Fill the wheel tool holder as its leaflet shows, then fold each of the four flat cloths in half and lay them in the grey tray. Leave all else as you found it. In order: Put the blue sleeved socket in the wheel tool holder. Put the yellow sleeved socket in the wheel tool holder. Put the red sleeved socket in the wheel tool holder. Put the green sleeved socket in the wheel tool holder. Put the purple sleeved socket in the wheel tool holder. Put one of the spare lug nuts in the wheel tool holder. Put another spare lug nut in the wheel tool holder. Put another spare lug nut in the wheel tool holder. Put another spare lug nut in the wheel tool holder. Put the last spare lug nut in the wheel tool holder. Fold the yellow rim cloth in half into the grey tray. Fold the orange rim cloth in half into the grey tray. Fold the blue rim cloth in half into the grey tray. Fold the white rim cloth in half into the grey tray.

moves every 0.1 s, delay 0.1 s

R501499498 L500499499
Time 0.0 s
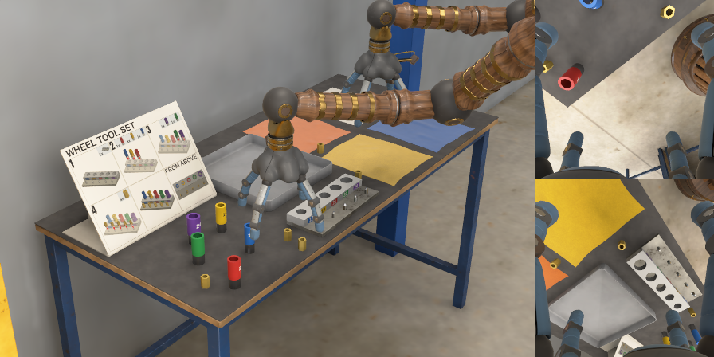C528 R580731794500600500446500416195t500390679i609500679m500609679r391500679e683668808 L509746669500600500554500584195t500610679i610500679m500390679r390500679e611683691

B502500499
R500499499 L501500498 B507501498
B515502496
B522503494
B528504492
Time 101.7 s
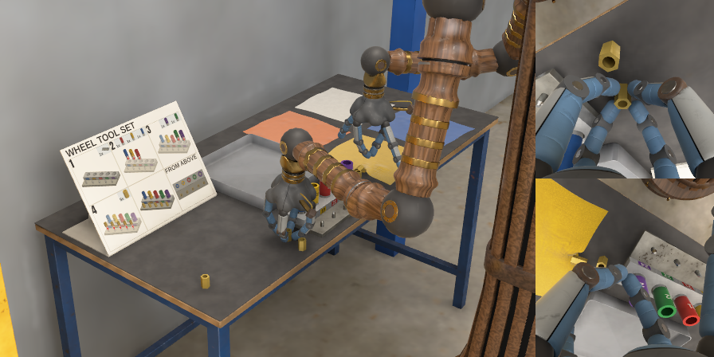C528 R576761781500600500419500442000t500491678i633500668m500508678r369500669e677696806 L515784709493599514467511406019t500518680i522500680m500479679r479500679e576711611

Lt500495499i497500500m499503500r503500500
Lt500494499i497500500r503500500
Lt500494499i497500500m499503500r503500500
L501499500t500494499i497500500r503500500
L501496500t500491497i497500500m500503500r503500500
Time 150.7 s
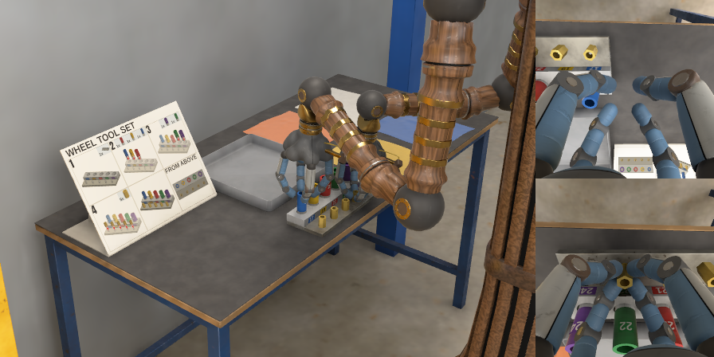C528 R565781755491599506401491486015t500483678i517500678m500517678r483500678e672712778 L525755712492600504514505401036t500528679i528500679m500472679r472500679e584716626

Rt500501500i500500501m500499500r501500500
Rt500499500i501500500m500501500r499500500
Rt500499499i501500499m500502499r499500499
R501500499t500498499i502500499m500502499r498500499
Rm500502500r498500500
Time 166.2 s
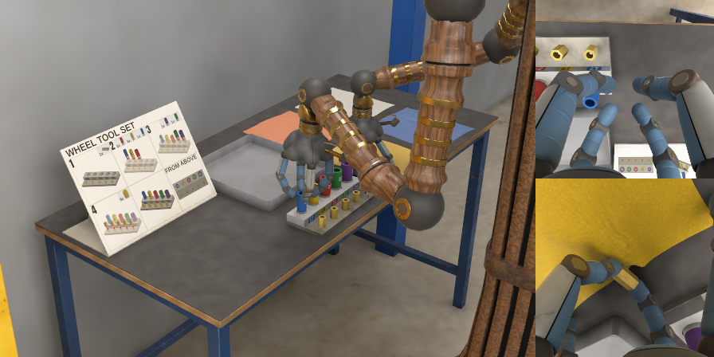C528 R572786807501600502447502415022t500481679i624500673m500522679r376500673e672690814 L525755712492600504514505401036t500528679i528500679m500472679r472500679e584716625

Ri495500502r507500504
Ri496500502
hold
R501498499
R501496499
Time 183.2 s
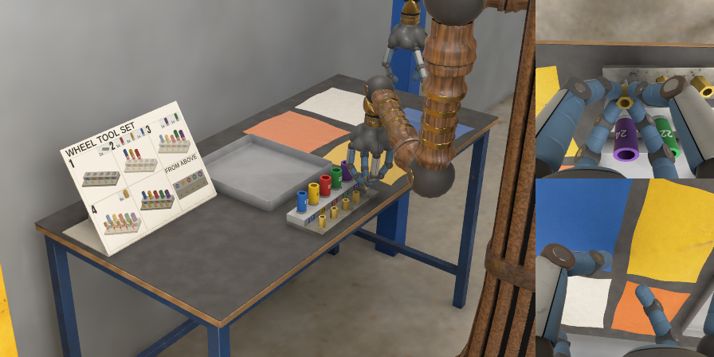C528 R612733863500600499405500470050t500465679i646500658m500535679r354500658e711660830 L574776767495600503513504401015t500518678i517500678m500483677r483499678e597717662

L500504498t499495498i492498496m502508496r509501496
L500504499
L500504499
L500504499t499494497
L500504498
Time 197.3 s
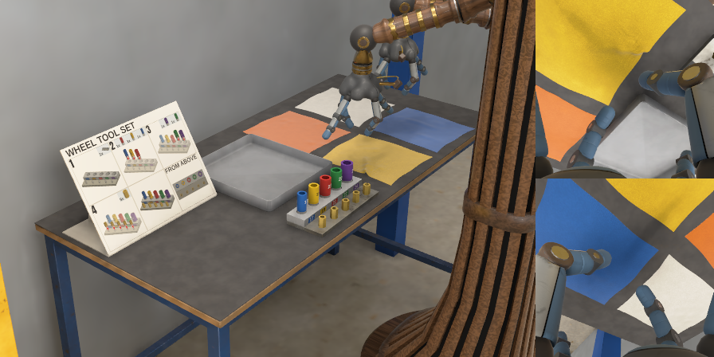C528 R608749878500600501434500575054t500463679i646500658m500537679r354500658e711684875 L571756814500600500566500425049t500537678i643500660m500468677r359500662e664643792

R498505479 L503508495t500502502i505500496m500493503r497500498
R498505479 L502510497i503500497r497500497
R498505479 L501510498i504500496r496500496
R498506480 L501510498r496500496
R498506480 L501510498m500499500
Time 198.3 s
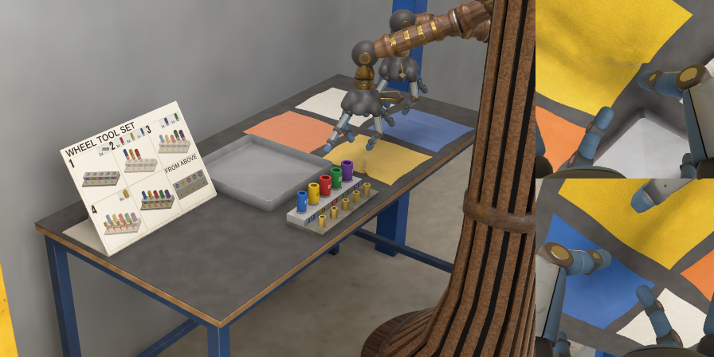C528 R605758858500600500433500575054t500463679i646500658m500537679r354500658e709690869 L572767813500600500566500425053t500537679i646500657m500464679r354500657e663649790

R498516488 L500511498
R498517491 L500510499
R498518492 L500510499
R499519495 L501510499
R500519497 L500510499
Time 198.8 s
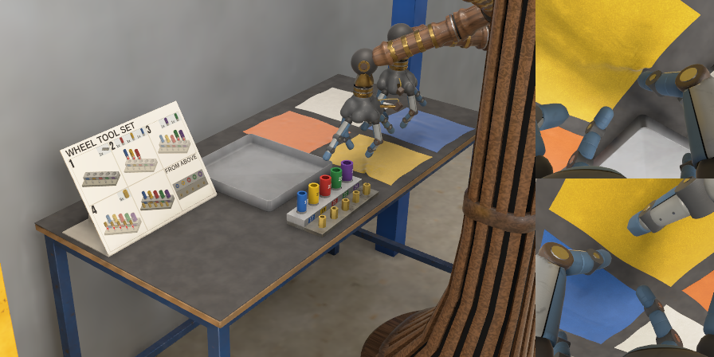C528 R604766853500600500433500575054t500463679i646500658m500537679r354500658e707693866 L572773813500600500566500425053t500537679i646500657m500463679r354500657e661653789

R501519499 L500510498
R500518499 L501510498
R500516499 L501508499
R501512498 L500506499
R500509498 L500505498
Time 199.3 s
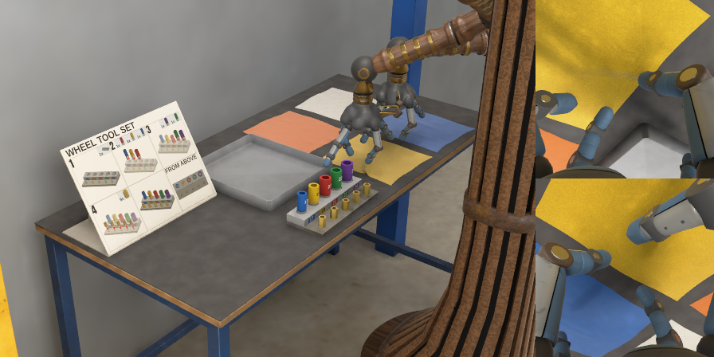C528 R604778853500600500433500575054t500463679i646500658m500537679r354500658e706694865 L573779813500600500566500425053t500537679i646500657m500463679r354500657e660656788

R500506498 L500503498
L500501499
R500500499
hold
hold
R500500499 L500501499
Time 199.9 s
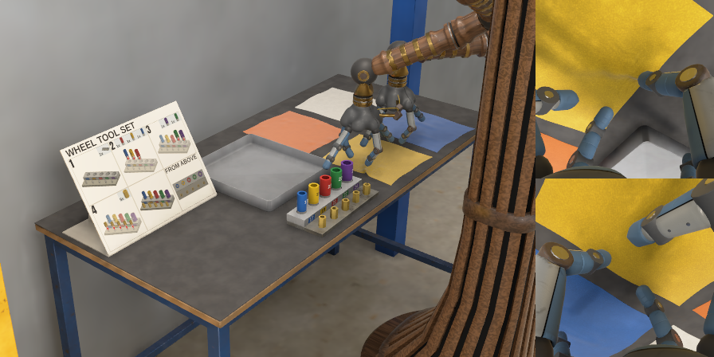C528 R604780853500600500433500575054t500463679i646500658m500537679r354500658e706695864 L573780813500600500566500425053t500537679i646500657m500463679r354500657e659657788

R500502499 L500502499
R500503498 L500503498
R500504498 L500504498
R500505499 L500506499
R500506499 L500507499e495501503
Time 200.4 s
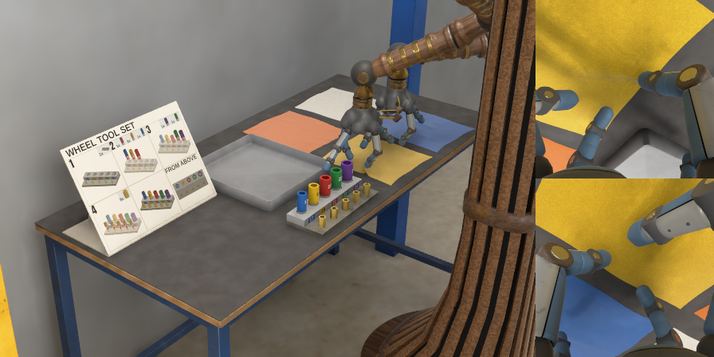C528 R604782853500600500433500575054t500463679i646500658m500537679r354500658e706695864 L572782813500600500566500425053t500537679i646500657m500463679r354500657e659658788

R501507499 L500507499e495501503
R501507499500501500500 L500507499e496503501
R500506499 L499506498e497504500
R500504499500500500500 L500504498e497504500
R500503499 L500503498
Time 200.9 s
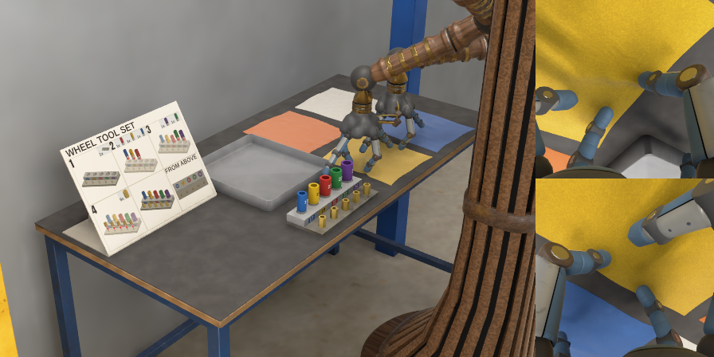C528 R604786853500600500434500575054t500463679i646500658m500537679r354500658e705696863 L572786813500600500566500425053t500537679i646500657m500463679r354500657e657660788

R501502499 L500503499
R501502499 Lt500501500
hold
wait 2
Rt500505500m500495500 Lt500496500m500504500
hold
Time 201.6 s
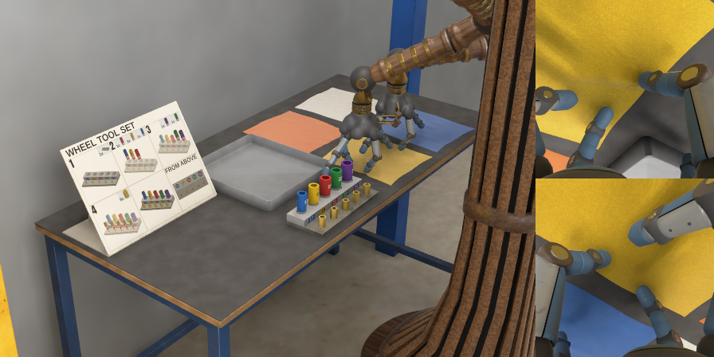C528 R604786853500600500434500575054t500463679i646500658m500537679r354500658e705696863 L572786813500600500566500425053t500537679i646500657m500464679r354500657e656660788

Rt500501500m500499500 Lt500501500m500505500
Rt500510496i497500502m500484494r502500502 Lt500501500m500505500
Rt500520490i493500506m500470485r505500505 Lt500499500m500501500
Rt500527485i492500506m500463478r508500506 Lt500488496i497500503m500514494r503500503
Rt500519490i492500506m500474485r508500507 Lt500478490i493500506m500528485r506500505
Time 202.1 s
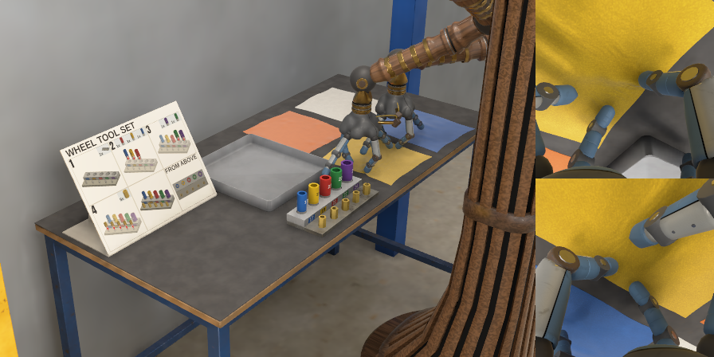C528 R604787853500600500434500575016t500480672i641500661m500515670r357500661e705696863 L572786813500600500566500425051t500537679i646500657m500467679r354500657e656660788

R500499498t500485509i506500495m500519513r495500495 Lt500472485i492500506m500535478r508500506
Rt500485512m500520517 Lt500481490i492500506m500525484r508500506
Rt500492508m500516513 Lt500515509i506500495m500481513r494500496
Rt500506503m500502504 Lt500515512m500479517
Rt500511502m500498502 Lt500509508m500483513
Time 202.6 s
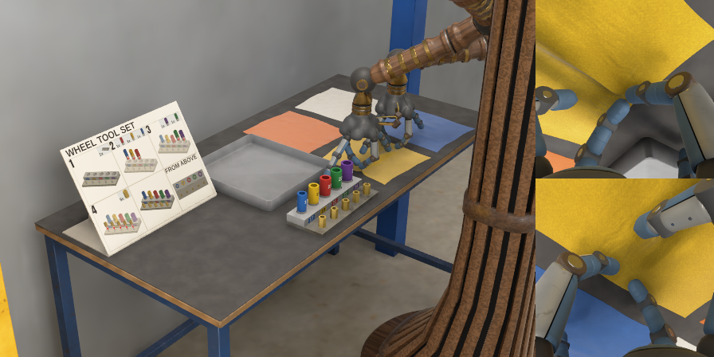C528 R604787853500600500434500575022t500479678i645500658m500520678r355500658e705696863 L572787813500600500566500425013t500520674i641500661m500488671r359500661e656661788

R500500499t500512501m500496501 Lt500494503m500497504
Rt500507500m501494500 Lt500489502m500502502
Rt500507499m500494500 Lt500494501m500503501
Rt500507499m500494499 Lt500498500m500505500
Rt500508499m500493499 Lm500506500
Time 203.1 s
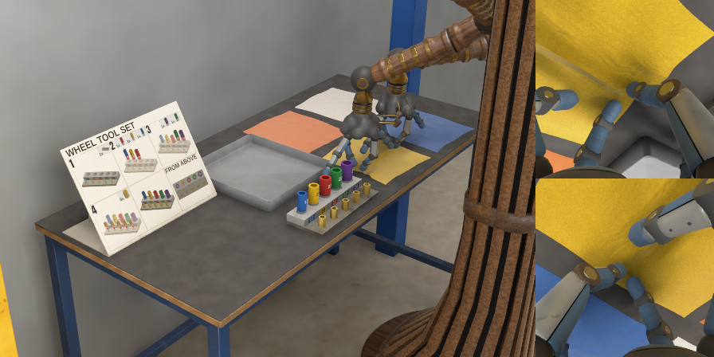C528 R605786852500600500434501575005t500490680i645500658m500515680r354500657e705696863 L573786812500600500566500425016t500516680i646500658m500481679r354500658e657660788

Rt500508499m500494499 Lm500506499
Rm500493499 Lm500506499
Rm500493501 Lt500499499m500506499
Rm500492501 Lm500505500
Rt500507497m500489498 Lm500506500
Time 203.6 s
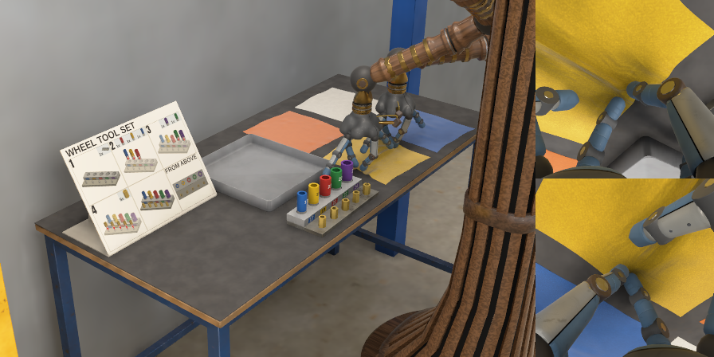C528 R604786852500600499434501575000t500494682i645500658m500508681r354500657e705696863 L572786813500600500566500425010t500518679i646500658m500487679r354500658e656660788

Rt500519490i496500503m500480485r502500502 Lm500506499
Rt500531482i492500506m500466473r505500504 Lt500492496i499500501m500510494r501500501
Rt500537477i492500506m500458465r508500506 Lt500482490i493500505m500523484r507500506
Ri492500506r508500506 Lt500475484i492500506m500534472
Rt500534478i492500506r508500506 Lt500476484i492500506m500533473r508500506
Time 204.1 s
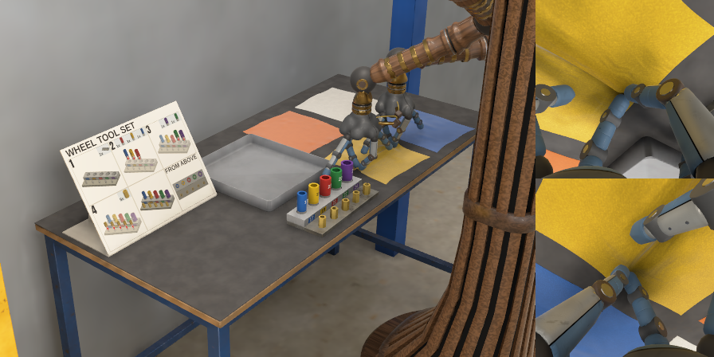C528 R604786852500600500434500575000t500495682i639500663m501507681r359500661e705696863 L572787813500600500566500425000t500513677i644500659m500495677r356500659e656660788

Ri492500505r508500505 Li492500506r508500506
Ri492500505r508500505 Li492500505r508500506
Ri492500505m499458466r508500505 Li492500505r508500505
Ri492500505 Li492500505r508500505
Ri491500505r505500503 Li493500504r508500505
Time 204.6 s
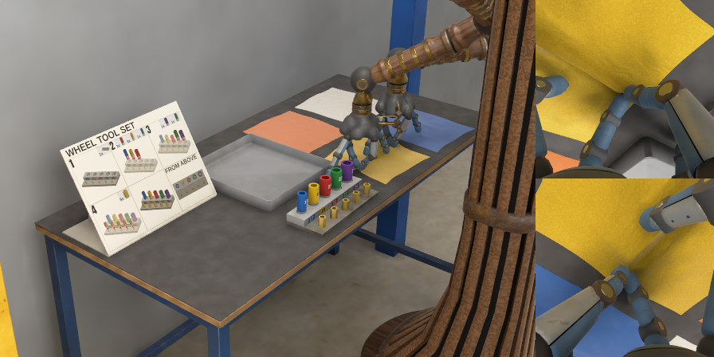C528 R604786852500600500434500575000t500495681i626500672m501507681r372500670e705696863 L572787813500600500566500425000t500512677i630500669m500495677r370500670e656660788

Ri492500504r506500503 Li493500504r508500505
Ri494500503r505500503 Li493500504r508500504
Ri496500502r504500503 Li494500503
R500502500r504500503 L500500499i494500503r504500502
R500501500r505500503 L500499499r504500502
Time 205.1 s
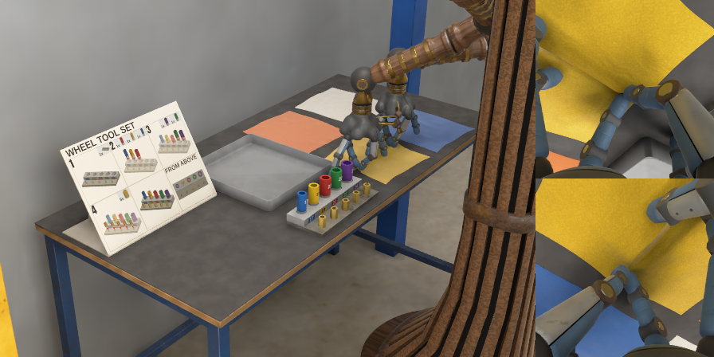C528 R604786852500600500434500575000t500495681i616500677m501507681r379500674e705696863 L572787813500600500566500425000t500512677i619500675m500495677r381500676e656660788

R500500500r505500503 L500498499i497500502r503500501
R500498500 L500496499
R500495500 L500494499
R500493499 L500493498
R500492498 L500493498
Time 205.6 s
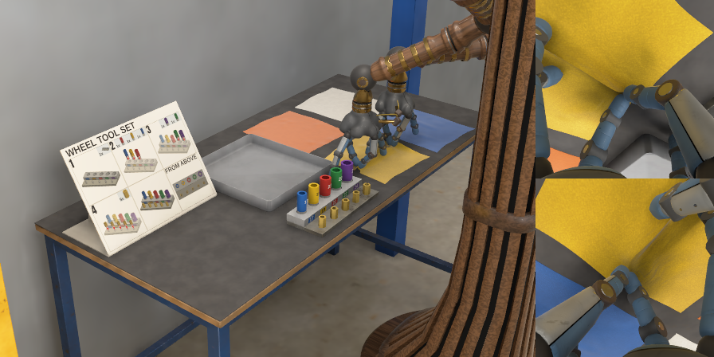C528 R604785853500600500434500575000t500495681i616500677m501507681r384500677e705696864 L572785813500600500566500425000t500512677i616500677m500495677r385500677e657660788

R500493498 L500493499
R500495499 L500495499
R500496499 L500496499
hold
hold
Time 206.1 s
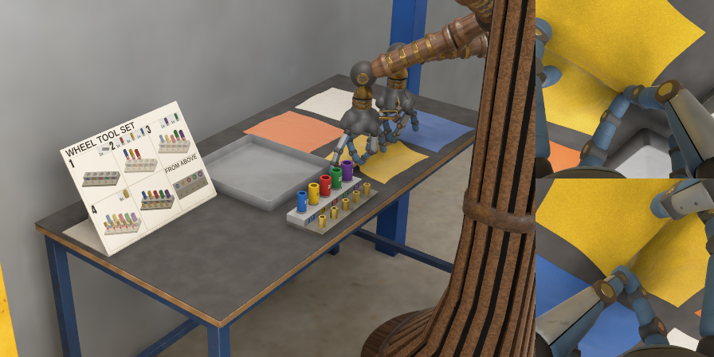C528 R604782853500600500434500575000t500495681i616500677m501507681r384500677e706695864 L572782813500600500566500425000t500512677i616500677m500495677r384500677e658658788

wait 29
R501497499 L500497499
R501495499 L500495499
R500493499 L501494498
R500492498 L500492498
R500490498 L500490499
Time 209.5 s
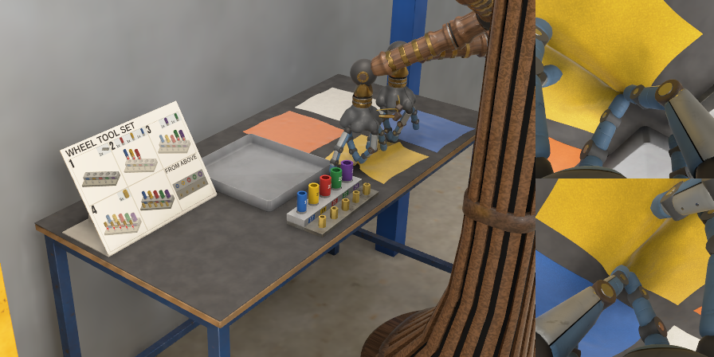C528 R604780853500600500434500575000t500495681i616500677m501507681r384500677e706695865 L572781813500600500566500425000t500512677i616500677m500495677r384500677e659657788

R500489499t500502499i503500498m499499498r497500498 L500489499
R500488499t500498498i515500492m499500498r486500492 L500488498
R500488498t500497497i521500488r479500488 L500488498
R500488499i521500487r479500487 L501488499
R500488499t500501498i514500490m500497498r486500490 L500488499
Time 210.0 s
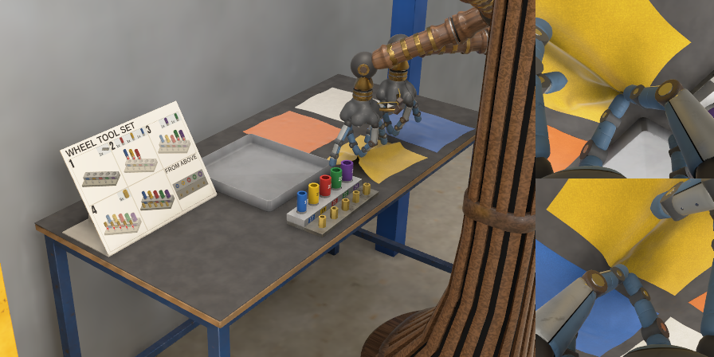C528 R604774852500600500434500575000t500492681i628500671m500509680r372500671e707694865 L572775813500600500566500425000t500512677i616500677m500495677r384500677e660654789

R500488499t500509495i506500496m500488493r495500496 L500488499
R500488499t500519488i498500502m500475482r501500500 L500488499
R500488499t500513492i492500506m500482488r508500506 L500488499
R500488498t500506496m500492495r508500506 L500488498
R500490498t500502498i492500506m500498498r508500506 L500489498e501491504
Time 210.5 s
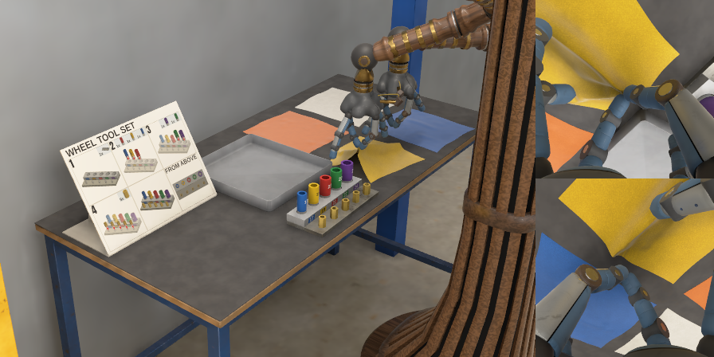C528 R604768853500600500434500575000t500493679i638500665m500506678r362500664e707693867 L572768813500600500566500425000t500512677i616500677m500495677r384500677e662651789

R500491499t500502498i494500504r508500505 L500491498
R500493499t500502498i498500501r504500502 L500494499
R500495498i503500497r501500500 L500496499
Ri502500498 L500497499
Ri499500500r498500499
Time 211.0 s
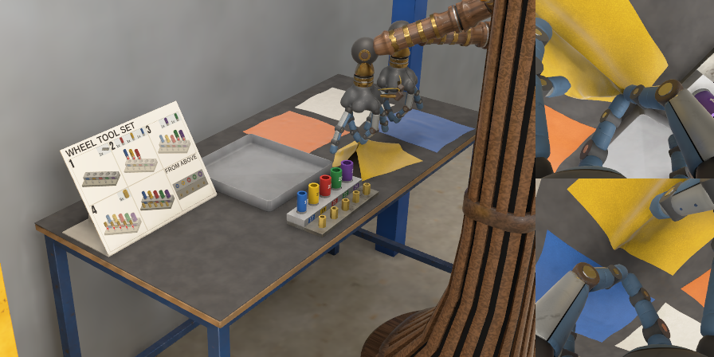C528 R604764853500600500434500575000t500491678i631500669m500508678r372500671e707692867 L572764813500600500566500425000t500512677i616500677m500495677r384500677e663648790

Ri499500501m500497498r498500499
hold
Rt500502499r499500499
hold
hold
hold
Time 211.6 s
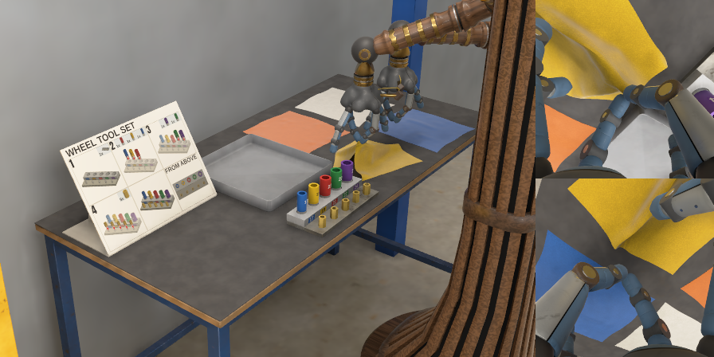C528 R604764853500600500434500575000t500491678i631500669m500508678r369500669e707692867 L572764813500600500566500425000t500512677i616500677m500495677r384500677e663648790

R500500499t500500499i502500499m500500499r498500499 L500501498
R500502498t500489501i507500495m500511501r493500495 L500502498
R500504497t500483500i512500491m500523502r489500492 L499504498
R500504497t500478501i511500491m500524502r488500491 L499505497
R499505497t500485500i508500493r491500493 L499507497
R499507496m500507500 L499508496
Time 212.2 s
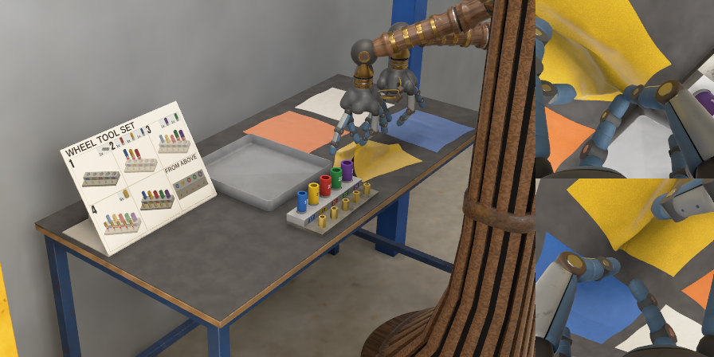C528 R604765852500600500434500575024t500478678i640500663m500522679r361500663e706693867 L572765813500600500566500425000t500512677i616500677m500495677r384500677e662649790

R499508496t500499500i505500496 L499509496
R499507496500501500500 L499509496500501500500
R499507496i503500497m500499500 L499509496
R499507496 L499509497
R499507496t500501500 L499508497
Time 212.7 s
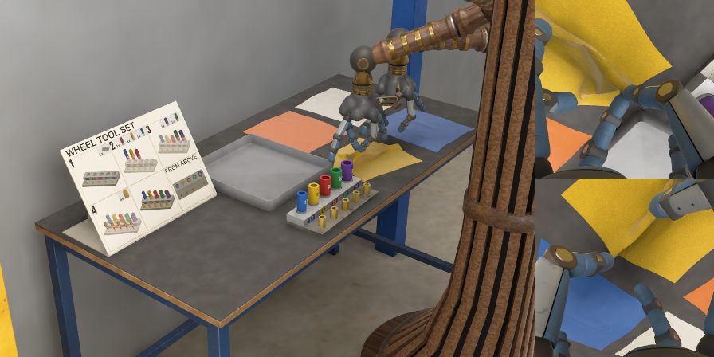C528 R603770851500600500434500576045t500468679i646500657m500532679r354500658e705694866 L571771811500600500566500425000t500512677i616500677m500495677r384500677e661652789

R499507496 L499508496
R499507496m500499500 L499509496
R499507496 L499509497
R499506496 L499507497500501500500
R499505497 L499506497
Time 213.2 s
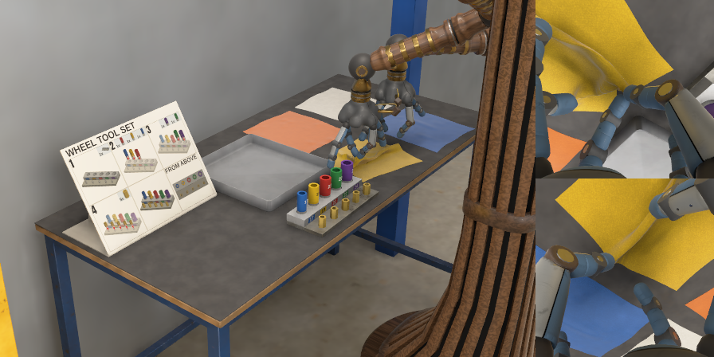C528 R603774849500600500434500576043t500469679i646500657m500531679r354500658e705695865 L571776810500600500566500425000t500512677i616500677m500495677r384500677e659656789

R499503497 L500504498
R500502498 L500503498
R501501498501501500500
hold
R500499499500500500500
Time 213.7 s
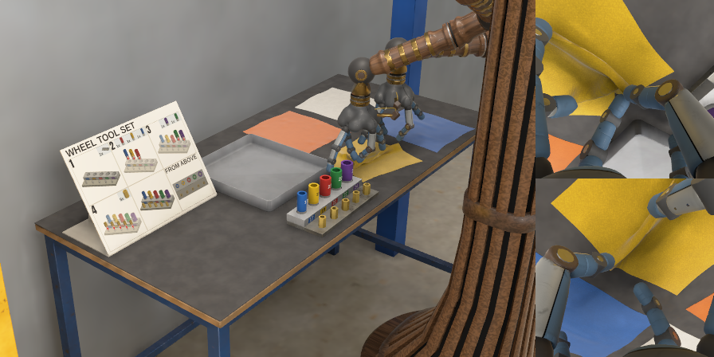C528 R602776849500600500435500576042t500469679i646500657m500531679r354500658e704695864 L570779810500600500565500424000t500512677i616500677m500495677r384500677e659658788

hold
hold
R500501499
R500502498
R500504498
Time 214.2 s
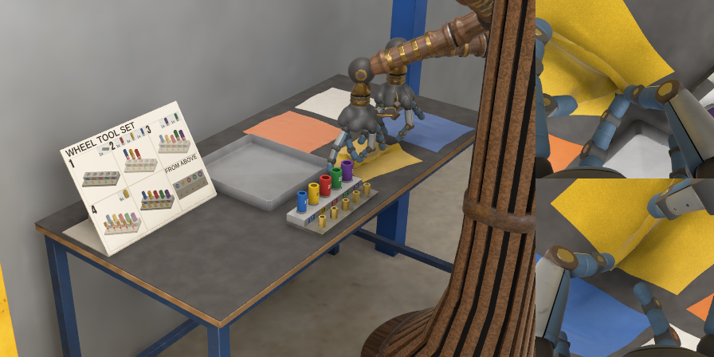C528 R602777849500600500435500576042t500469679i646500657m500531679r354500658e704696864 L570778810500600500565500424000t500512677i616500677m500495677r384500677e659658788

R500505499
R500506499
R500507498
R500508498e501503496
R500509499
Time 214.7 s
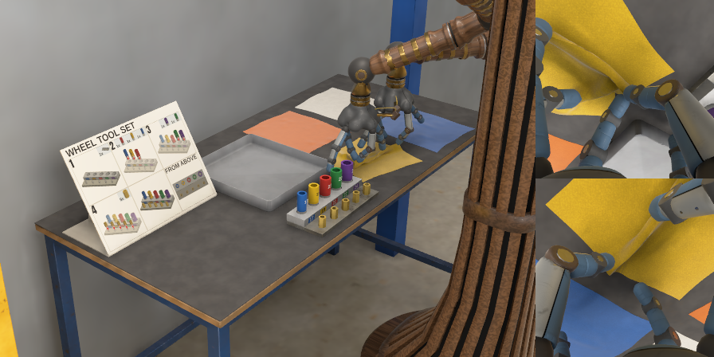C528 R602780849500600500435500576042t500469679i646500657m500531679r354500658e704696864 L570778810500600500565500424000t500512677i616500677m500495677r384500677e659658788

R500508499
R500508498
R500507498
R500505499
R500504499
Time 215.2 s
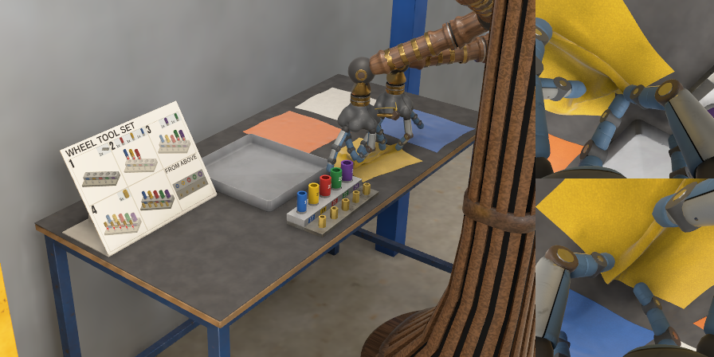C528 R602785848500600500435500576042t500469679i646500657m500531679r354500658e703697862 L570778810500600500565500424000t500512677i616500677m500495677r384500677e659658788

R501503498
hold
hold
hold
Rt500505500m500494500
Rt500511500m500489500
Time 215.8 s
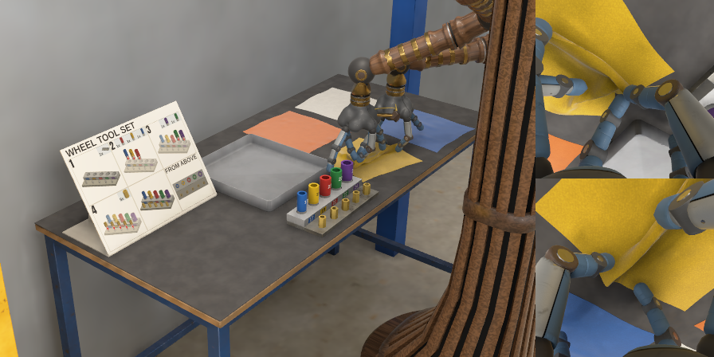C528 R602786848500600500435500576043t500469679i646500657m500531679r354500658e703697862 L570778810500600500565500424000t500512677i616500677m500495677r384500677e659658788

Rt500502499i499500501m500495498r501500501
Rt500505498i493500506m500488495r505500504
Rt500504498m500489496r507500506
Ri492500506r508500506
Ri492500506m500496499r508500506
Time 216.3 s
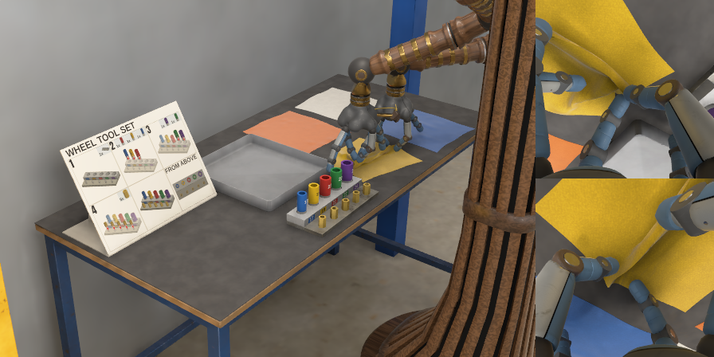C528 R603787848500600500435500576022t500478677i641500662m500520676r358500661e703697862 L570778810500600500565500424000t500512677i616500677m500495677r384500677e659658788

Rt500498502i507500494m500504503r493500494
Rt500496502m500505503r491500493
Rt500501500i506500496m500499500r495500496
Rt500502501i503500497m500501501r497500498
Rt500502499i501500500m500498499r500500499
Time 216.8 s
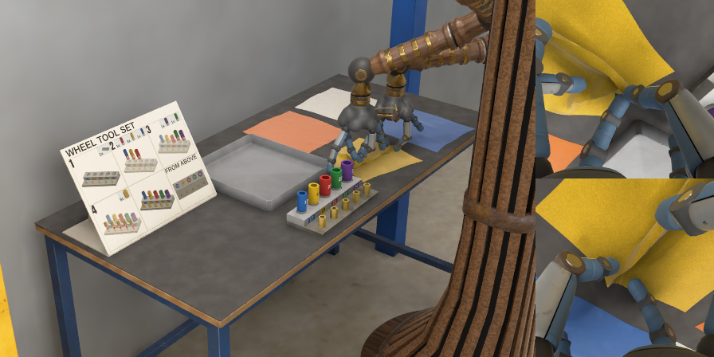C528 R602787848500600500435500576022t500478678i645500659m500519678r355500659e703697862 L570778810500600500565500424000t500512677i616500677m500495677r384500677e659658788

Rt500509495i496500503m500487493r502500502
Rt500518489i493500506m500473483r506500505
Rt500522486i492500506m500468477r506500505
Rt500491505i505500496m500512507r499500499
Rt500500501i503500498m500498499r496500496
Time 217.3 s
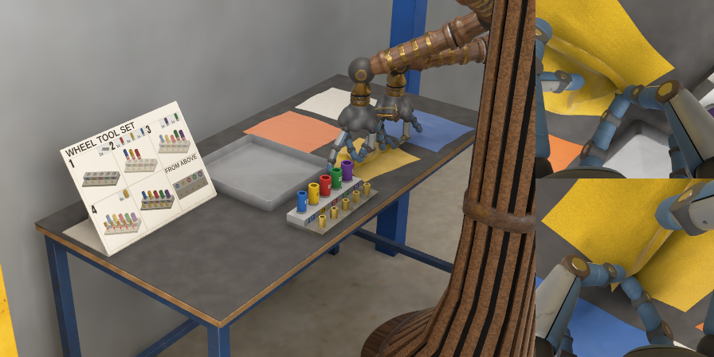C528 R602787848500600500435500576000t500488673i639500663m500507671r361500664e703697862 L570778810500600500565500424000t500512677i616500677m500495677r384500677e659658788

Rt500510494i497500503m500485490r499500499
Rt500520487i492500506m500474480r503500502
Rt500493504i502500498m500511506r496500497
Rt500502499i505500496m500498499r493500494
Rt500511493i498500501m500485490r495500496
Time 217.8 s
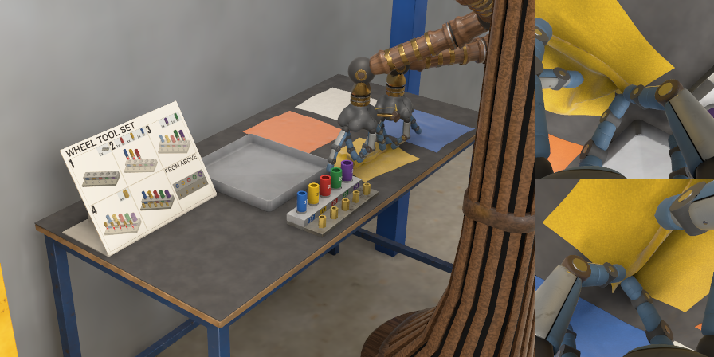C528 R602787848500600500435500576000t500488674i637500665m500507672r365500667e703697862 L570778810500600500565500424000t500512677i616500677m500495677r384500677e659658788

Rt500519487i492500506m500474480r502500502
Rt500517489m500476482r506500504
Ri492500505r506500505
Ri492500505r506500504
Ri492500505r508500505
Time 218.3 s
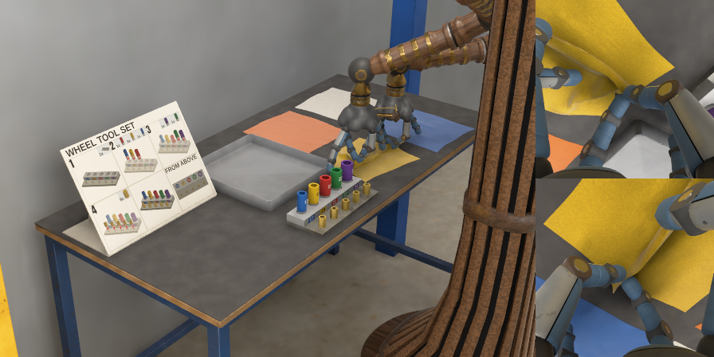C528 R602787848500600500435500576000t500489674i633500668m500507673r367500668e703697862 L570778810500600500565500424000t500512677i616500677m500495677r384500677e659658788

Ri492500505
Ri491500505r506500503
Rr505500503
Ri495500502r505500503
Ri496500502r505500502
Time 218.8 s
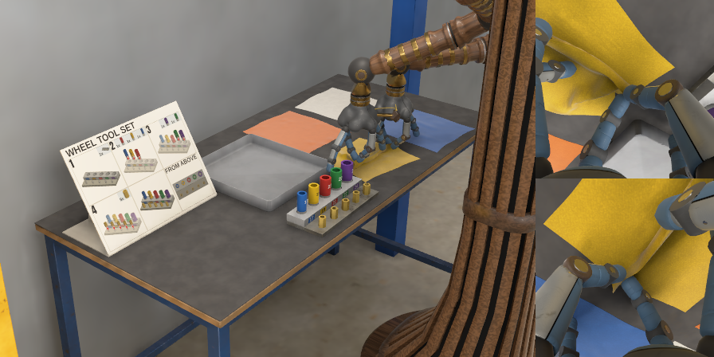C528 R602787848500600500435500576000t500489674i620500675m500507673r376500673e703697862 L570778810500600500565500424000t500512677i616500677m500495677r384500677e659658788

Ri496500501r503500501
Rr502500501
Rr504500501
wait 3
R500497499 L500498499
R500495499 L500497499
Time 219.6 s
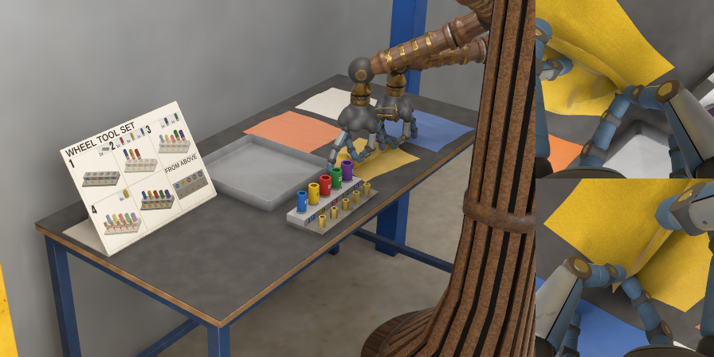C528 R602787848500600500435500576000t500489674i615500677m500507673r385500677e703697862 L570778810500600500565500424000t500512677i616500677m500495677r384500677e659658788

R500494499 L500496498
R500492498 L500495498
R500489498 L500493498
R500488499 L500492498
R500488499 L500492498
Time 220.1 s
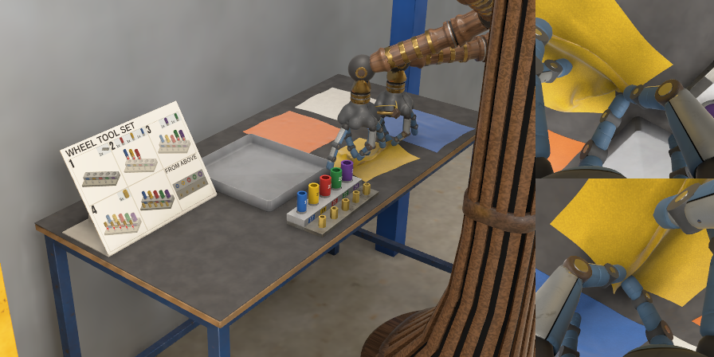C528 R602783848500600500435500576000t500489674i615500677m500507673r385500677e704697863 L570777810500600500565500424000t500512677i616500677m500495677r384500677e660656788

R500487499 L500493499
R500487499 L500492499
R500487499 L500492498
R500487499 L500492498
R501488499 L500492499
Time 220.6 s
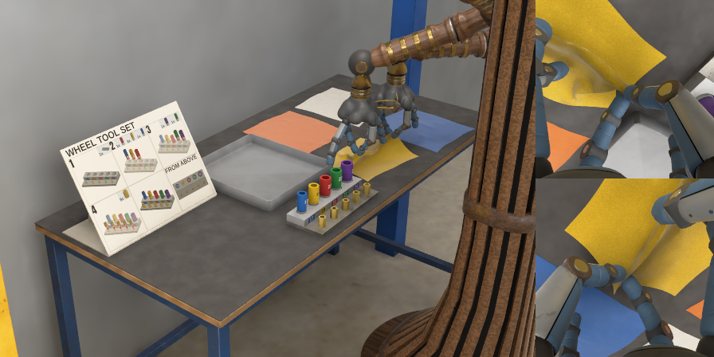C528 R602776848500600500435500576000t500489674i615500677m500507673r385500677e704696864 L570772809500600500565500424000t500512677i616500677m500495677r384500677e661654789

R500488499 L500492499
R500487499 L500492498
R500487499 L499492498
R500488498 L500492499
R500490498 L500493499
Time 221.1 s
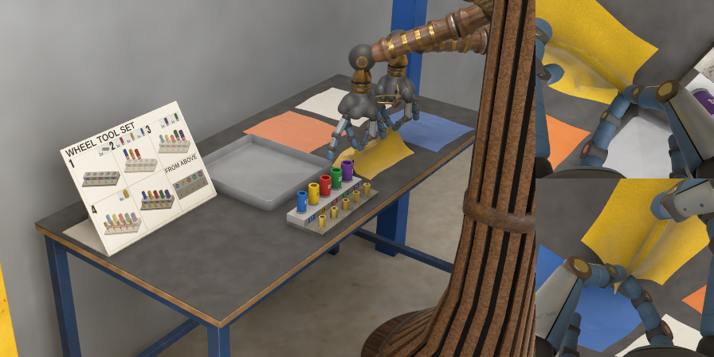C528 R602770849500600500435500576000t500489674i615500677m500507673r385500677e705695865 L570768809500600500565500424000t500512677i616500677m500495677r384500677e662652789

R500491499 L500494498
R500493499 L500496498
R500495499 L500497499
R500497499 L500498499
hold
